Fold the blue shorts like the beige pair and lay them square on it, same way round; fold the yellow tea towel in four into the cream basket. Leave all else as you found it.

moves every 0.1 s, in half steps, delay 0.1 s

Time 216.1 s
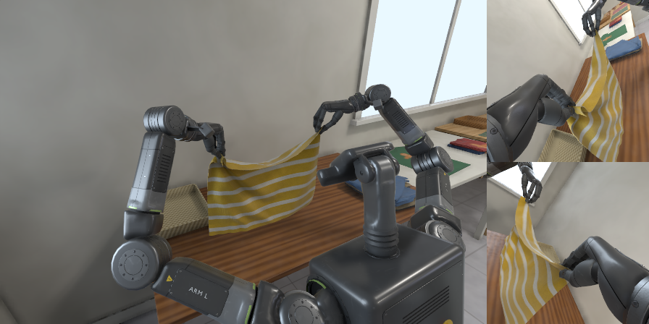C525 R569573471450587506414450512000t517537625i521551626m504549626r487547621l472549609e661600443 L481574424520593531450537422000t515460623i521449626m504450625r488453622l472451609e445600347

hold
hold
hold
hold
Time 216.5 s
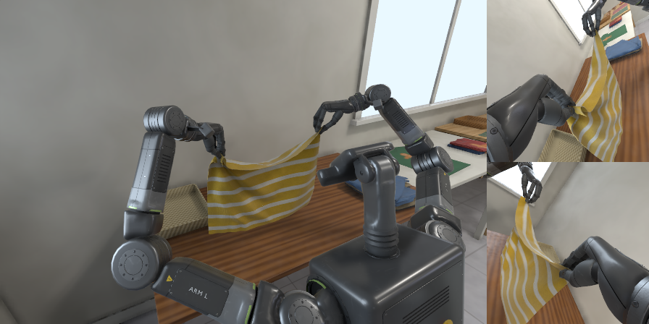C525 R569573471450587506414450512000t517537625i521551626m504549626r487547621l472549609e661600443 L481574424520593531450537422000t515460623i521449626m504450625r488453622l472451609e445600347

hold
hold
hold
hold
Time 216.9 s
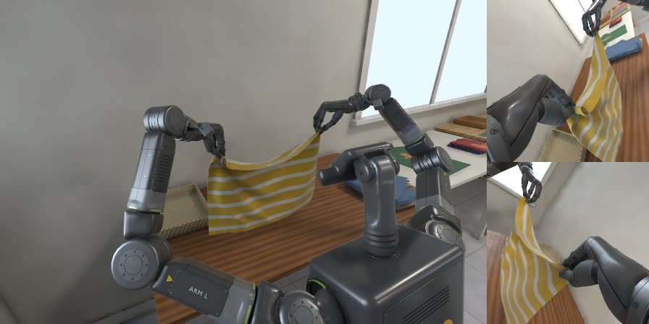C525 R569573471450587506414450512000t517537625i521551626m504549626r487547621l472549609e661600443 L481574424520593531450537422000t515460623i521449626m504450625r488453622l472451609e445600347

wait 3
R504498495 L500498494
R509500490501500498500 L499498489500502500500
R514500485 L500500484
R517498484499500496500 L501500480498504501500e498496485
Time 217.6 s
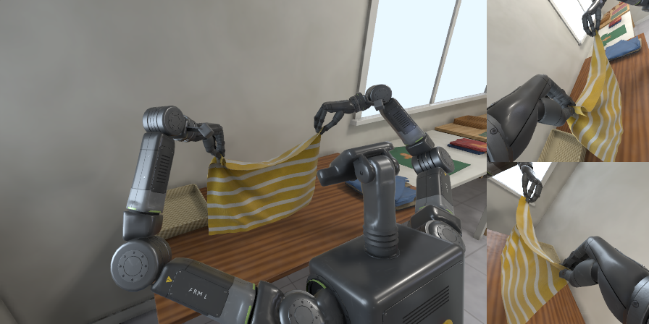C525 R570574470451587506414451512000t517537625i521551626m504549626r487547621l472549609e661600443 L481574423520593531449537422000t515460623i521449626m504450625r488453622l472451609e445600347

R520498481500500494500 L503500474498506501500e497498487
R523500475500500492500 L504500470498506501500
R528504472498500491500 L505504466498506501500
R531502469498500491500 L508504463497506503500
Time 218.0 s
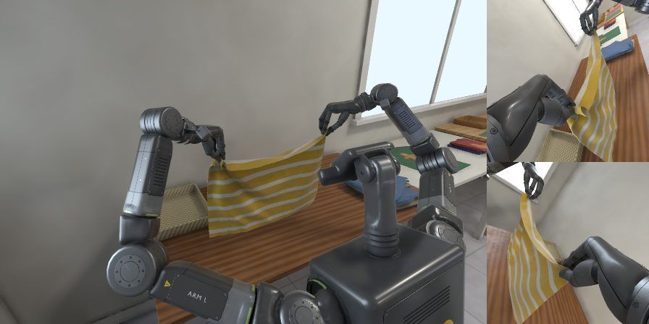C525 R574574466455589506412454512000t517537625i521551626m504549626r487547621l472549609e664600442 L481575418521594529446535423000t515460623i521449626m504450625r488453622l472451609e445600344

R530502465498500491500 L514504458497506503500
R529502460500500492500e521498485 L518502457498508501500
R526502457500500494500e521496483 L518504455498508501500
R522502456498500493500 L520506456498506501500t507460476
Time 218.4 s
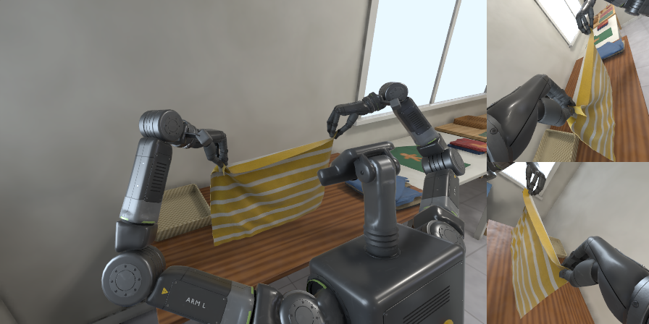C525 R580575459460591506409459512000t517537625i521551626m504549626r487547621l472549609e667600439 L484576411520594526442533425000t515460623i521449626m504450625r488453622l472451609e444601341

R518504457498500493500 L522506458498506501500
R515502461500500494500 L523504463
R514502464500500494500 L520504466498504501500
R511502468499500496500 L519504470499504502500e498500479
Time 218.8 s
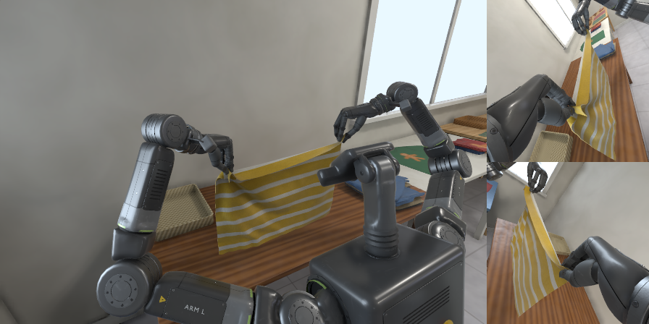C525 R583576451464593505408463513000t517537625i521551626m504549626r487547621l472549609e671600436 L488577403520595524440532427000t515460623i521449626m504450625r488453622l472451609e443603337

R507500475499498496500 L515502477e498500483
R505500481 L511500482500502500500
L506500491498502499500
R502498494 L503498497
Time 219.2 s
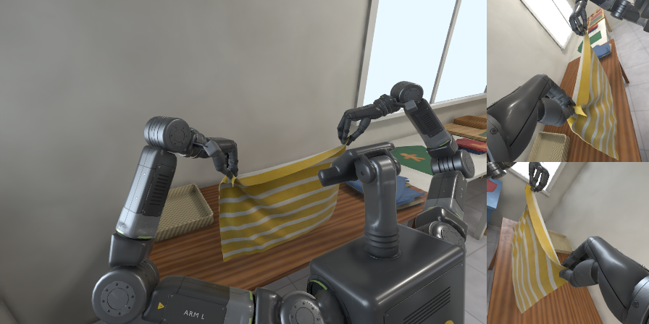C525 R585577447466594504407466512000t517537625i521551626m504549626r487547621l472549609e672600435 L491578399520595524438531428000t515460623i521449626m504450625r488453622l472451609e442603334

hold
hold
hold
hold
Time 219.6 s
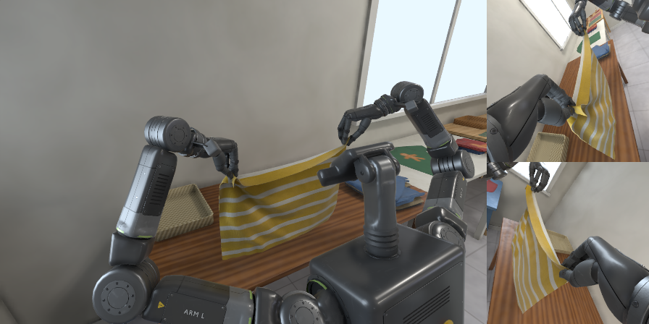C525 R585577447466594504407466512000t517537625i521551626m504549626r487547621l472549609e672600435 L491578399520595523438531428000t515460623i521449626m504450625r488453622l472451609e442603334

hold
hold
hold
hold
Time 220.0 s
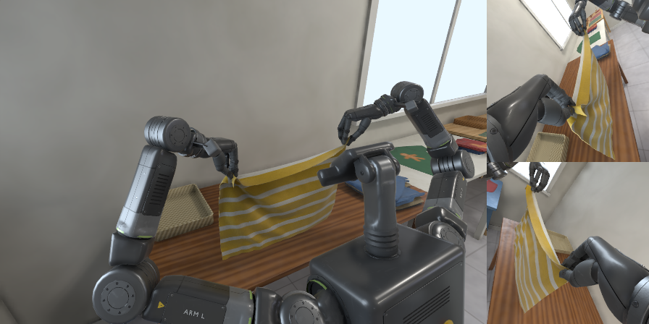C525 R585577447466594504407466512000t517537625i521551626m504549626r487547621l472549609e672600435 L491578399520595523438531428000t515460623i521449626m504450625r488453622l472451609e442603334

hold
hold
hold
hold
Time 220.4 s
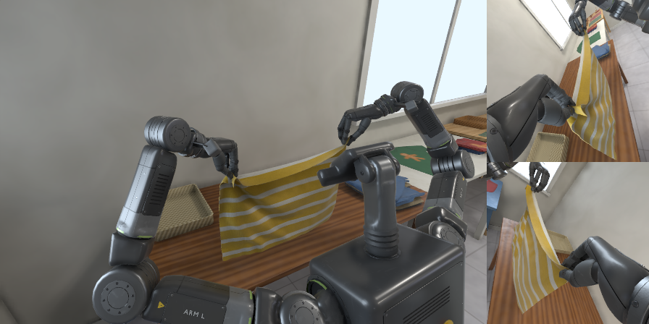C525 R585577447466594504407466512000t517537625i521551626m504549626r487547621l472549609e672600435 L491578399520595523438531428000t515460623i521449626m504450625r488453622l472451609e442603334

hold
hold
hold
hold
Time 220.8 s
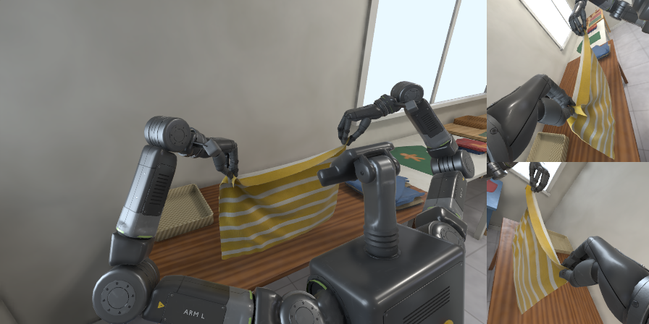C525 R585577447466594504407466512000t517537625i521551626m504549626r487547621l472549609e672600435 L491578399520595523438531428000t515460623i521449626m504450625r488453622l472451609e442603334

hold
hold
hold
hold
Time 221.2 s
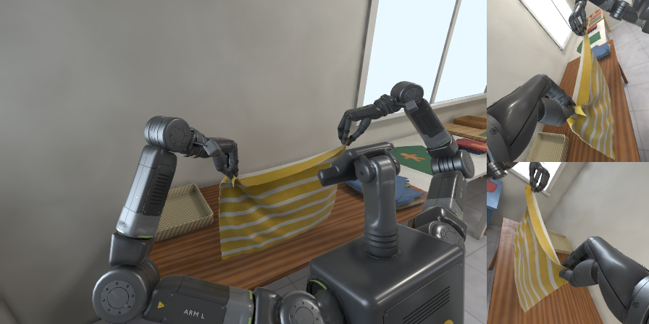C525 R585577447466594504407466512000t517537625i521551626m504549626r487547621l472549609e672600435 L491578399520595523438531428000t515460623i521449626m504450625r488453622l472451609e442603334

hold
hold
hold
hold
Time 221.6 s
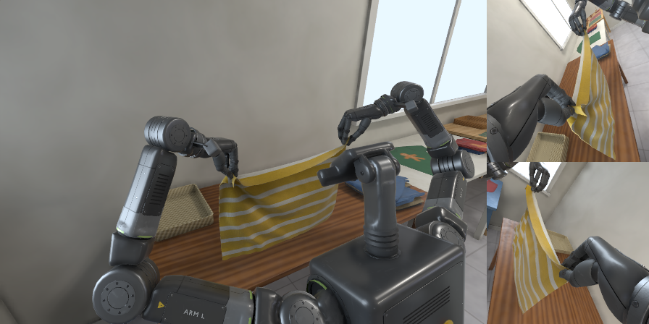C525 R585577447466594504407466512000t517537625i521551626m504549626r487547621l472549609e672600435 L491578399520595523438531428000t515460623i521449626m504450625r488453622l472451609e442603334

R499506502 L499506502
R496516507 L496516505
R492530514 L492530514
R488540522 L488538520
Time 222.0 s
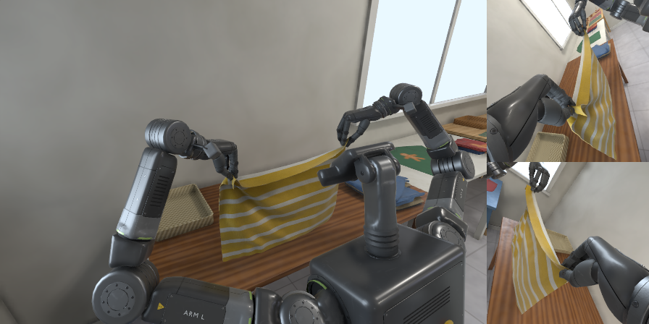C525 R584579448466594504407465512000t517537625i521551626m504549626r487547621l472549609e672601435 L490580400520595523438531428000t515460623i521449626m504450625r488453622l472451609e442604334

R485544531 L483544531
R481544540 L479544540
R474542549e495514509 L474542549
R470540556e489506511 L472538557
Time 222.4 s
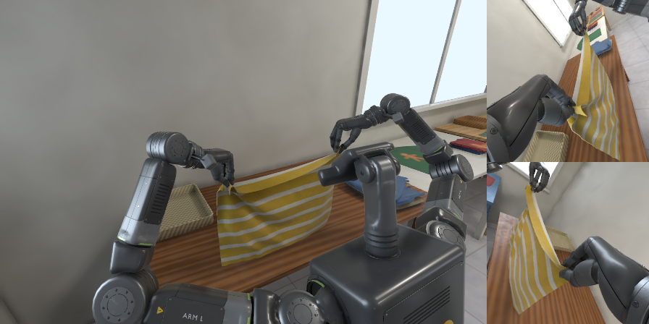C525 R581588455466594504407466512000t517537625i521551626m504549626r487547621l472549609e673605437 L487589407520595523438531428000t515460623i521449626m504450625r488453622l472451609e441609334

R469536560 L469534560
R468534564 L468536564
R468532566 L466532565
R466532565 L466532565
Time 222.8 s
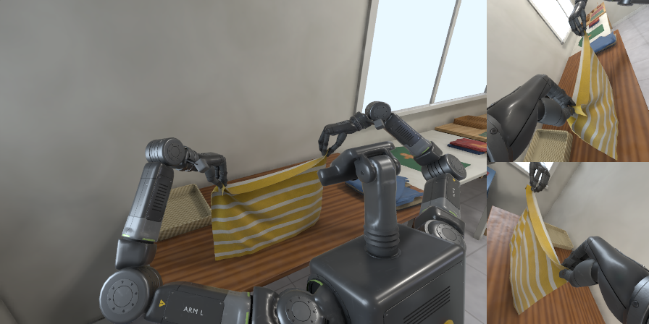C525 R574595467466594504407466512000t517537625i521551626m504549626r487547621l472549609e669606440 L480597419520595523438531428000t515460623i521449626m504450625r488453622l472451609e441612338

R468534564502502501500 L468534564e505508535
R469536560 L469538560e505508528
R470540556 L470540556
R471544554 L471542554
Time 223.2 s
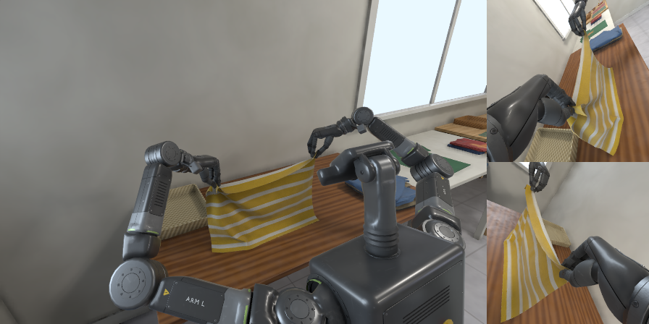C525 R568602480466594505407466513000t517537625i521551626m504549626r487547621l472549609e663608444 L474604432520595523438531428000t515460623i521449626m504450625r488453622l472451609e442613345

R471546554 L473546555
R473548555e471510517 L473548553
R474548551 L474550551
R474550551 L474550551
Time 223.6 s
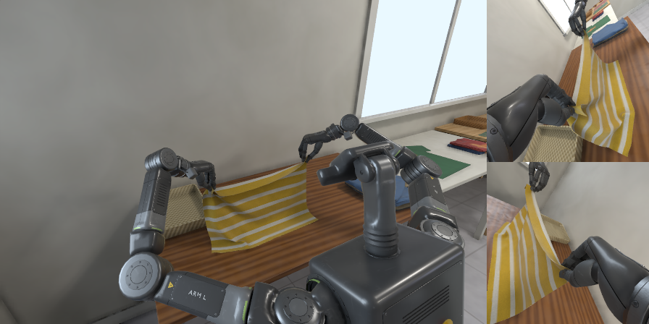C525 R562612491466594504407466513000t517537625i521551626m504549626r487547621l472549609e657611448 L468614443520595523438531428000t515460623i521449626m504450625r488453622l472451609e443617351

R476554551 L474554551
R474554551 L476554551
R474552549 L474552549
R475552545 L475552547
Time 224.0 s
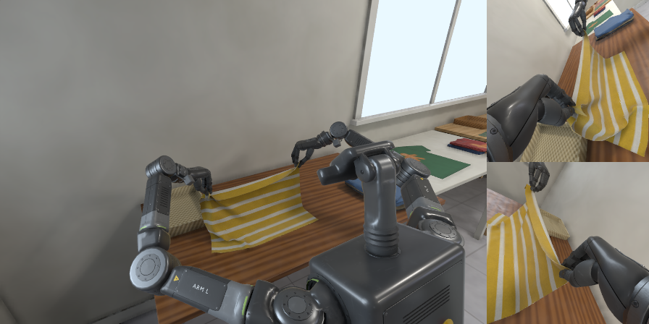C525 R557623502466594504407466513000t517537625i521551626m504549626r487547621l472549609e651615452 L463625454520595523438531428000t515460623i521449626m504450625r488453622l472451609e445620358

R478554544 L477552546
R478552542 L480554542
R481548538 L482548536
R483540531 L484542529
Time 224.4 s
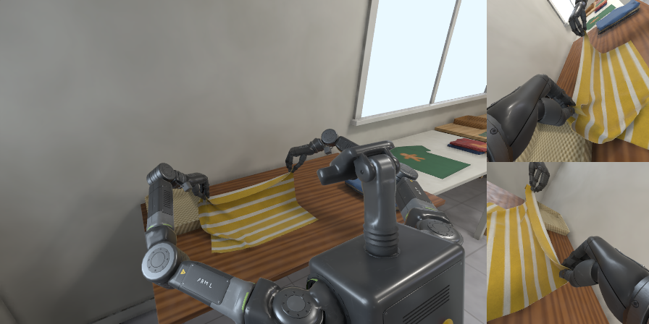C525 R552634511466594504407465513000t517537625i521551626m504549626r487547621l472549609e643620454 L458635463521595523438531428000t515460623i521449626m504450625r488453622l472451609e448624366

R488530522e473506507 L488528522
R492520514 L492520514e510500517
R498508506 L496510505
R500502500
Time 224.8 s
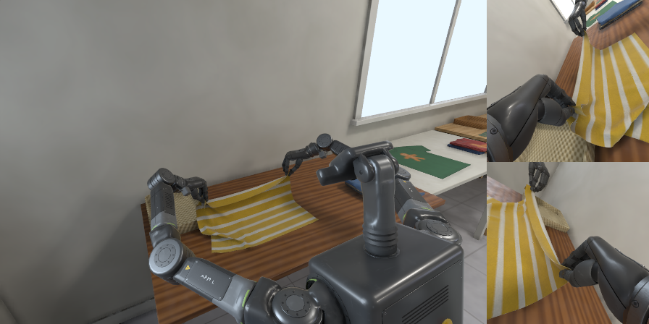C525 R550640515466594505407465513000t517537625i521551626m504549626r487547621l472549609e638622456 L456642467520595523438531428000t515460623i521449626m504450625r488453622l472451609e451626370

hold
hold
hold
hold
hold
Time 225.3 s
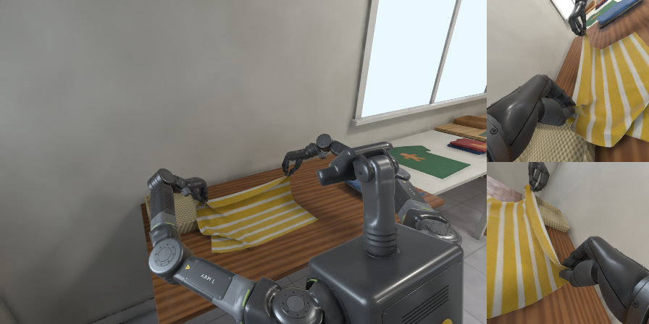C525 R550640515466594505407465513000t517537625i521551626m504549626r487547621l472549609e638622456 L455642467520595523438531428000t515460623i521449626m504450625r488453622l472451609e451625370

R504488493 L504488493
R508476486 L508478486
R513462476 L512464478
R514452471 L514456471
R515448469 L517452469
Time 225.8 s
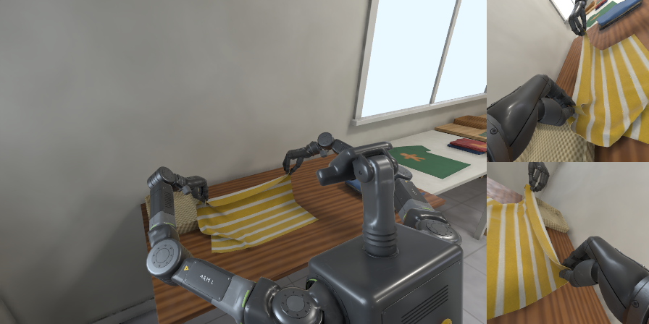C525 R551637513466594505407465513000t517537625i521551626m504549626r487547621l472549609e640621455 L457639465520595523438531428000t515460623i521449626m504450625r488453622l472451609e450625368

R517446469 L515452467
R517448469 L517452467
R517446467 L517450467
R515448467e514474494 L517452469
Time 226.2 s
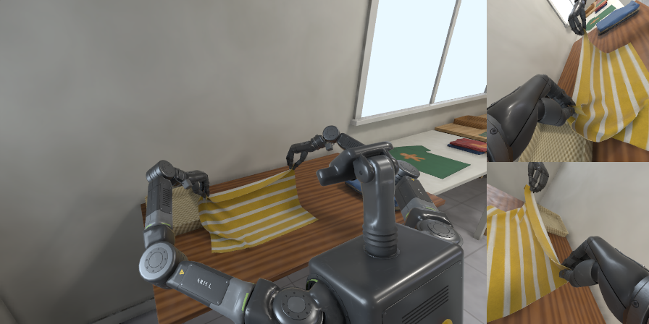C525 R554627508466594505407465513000t517537625i521551626m504549626r487547621l472549609e645617454 L459630460520595523438531428000t515460623i521449626m504450625r488453622l472451609e447622364

R515448469e512474493 L514452471
R513458475e507478496 L513460475
R510468480 L512470480
R507484489 L508484488
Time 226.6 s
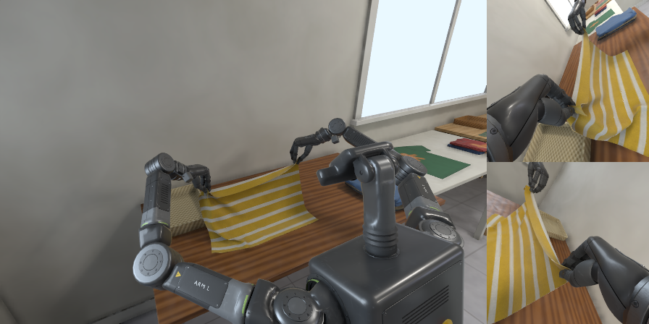C525 R556618502466594505407465513000t517537625i521551626m504549626r487547621l472549609e648613452 L462621454520595523438531428000t515460623i521449626m504450625r488453622l472451609e446619361

L502492494
hold
hold
hold
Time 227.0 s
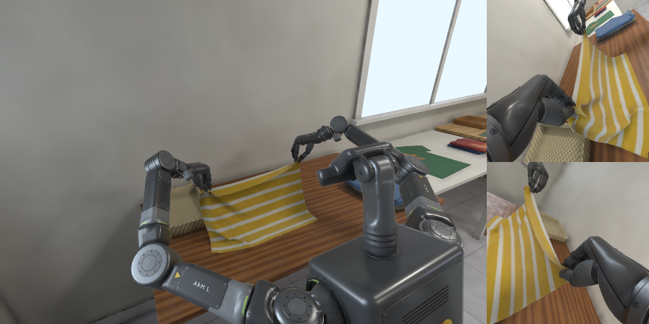C525 R557616501466594505407465513000t517537625i521551626m504549626r487547621l472549609e649612452 L463619453520595523438531428000t515460623i521449626m504450625r488453622l472451609e446619360

B505495500
B515485500
R501500502 B526474500
B535465500
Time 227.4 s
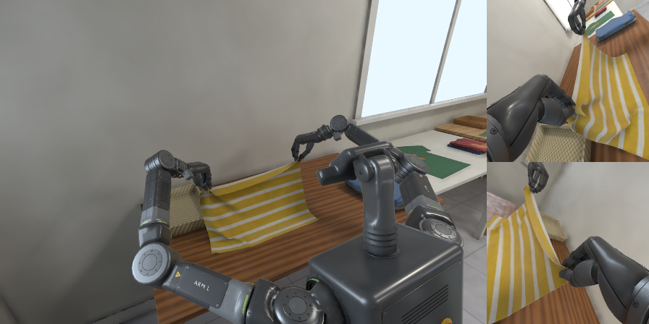C525 R558615503466594505407465512000t517537625i521551626m504549626r487547621l472549609e650612455 L463619454520595524438531428000t515460623i521449626m504450625r488453622l472451609e447618363

B541459500
B542458500
B538462500
L499494489 B532469500
